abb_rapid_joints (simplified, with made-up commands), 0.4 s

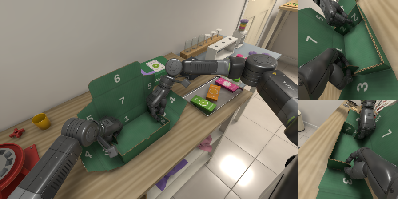R joints 96 41 -93 84 124 -66 -41, 497 -118 44, -22 4 -97, 18 98 0, 0, tips 15 44 123, 23 55 124, 5 41 64, -10 38 59, -21 38 54. L joints 93 41 -89 97 89 -51 -22, 541 89 35, 20 6 -98, -28 96 0, 0, tips 15 -33 107, 20 -50 108, 7 -46 59, -10 -43 56, -22 -42 50. Torso joints 230. Base. Camera 167 178 585, 57 -43 -70, -63 -77 -4
T_ROB_R: MoveAbsJ [95.6,40.9,-92.5,83.9,123.7,-65.8,-40.6], v10, fine, tool0;
T_ROB_R: g_MoveTo 0.0;
T_ROB_R: Set_thumb [15.3,44.2,122.8];
T_ROB_R: Set_index [22.7,55.4,123.7];
T_ROB_R: Set_middle [5.4,40.5,63.6];
T_ROB_R: Set_ring [-9.6,37.6,58.8];
T_ROB_R: Set_little [-20.8,37.7,54.2];
T_ROB_L: MoveAbsJ [92.7,40.6,-88.7,96.7,89.2,-51.0,-22.1], v10, fine, tool0;
T_ROB_L: g_MoveTo 0.0;
T_ROB_L: Set_thumb [14.9,-33.5,107.3];
T_ROB_L: Set_index [19.6,-50.2,107.7];
T_ROB_L: Set_middle [6.7,-45.8,59.1];
T_ROB_L: Set_ring [-10.3,-42.8,56.2];
T_ROB_L: Set_little [-22.0,-42.0,50.5];
Set_torso [230.1];
Set_base [0.0,0.0,0.0];

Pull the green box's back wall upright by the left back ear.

T_ROB_R: MoveAbsJ [95.5,40.9,-92.5,83.7,123.8,-65.8,-40.6], v10, fine, tool0;
T_ROB_R: Set_thumb [20.9,58.4,116.4];
T_ROB_R: Set_index [20.9,44.2,118.9];
T_ROB_R: Set_middle [5.4,39.9,64.3];
T_ROB_R: Set_ring [-9.8,37.8,58.6];
T_ROB_R: Set_little [-21.2,37.7,55.2];
T_ROB_L: MoveAbsJ [92.3,40.6,-88.7,96.3,89.4,-50.9,-22.5], v10, fine, tool0;
T_ROB_L: g_MoveTo 17.2;
T_ROB_L: Set_thumb [16.5,-20.3,106.2];
T_ROB_L: Set_index [17.4,-66.0,107.9];
T_ROB_L: Set_middle [6.8,-42.5,69.1];
T_ROB_L: Set_ring [-9.8,-40.2,61.4];
T_ROB_L: Set_little [-21.5,-40.3,55.2];
Set_base [0.1,-0.1,0.0];
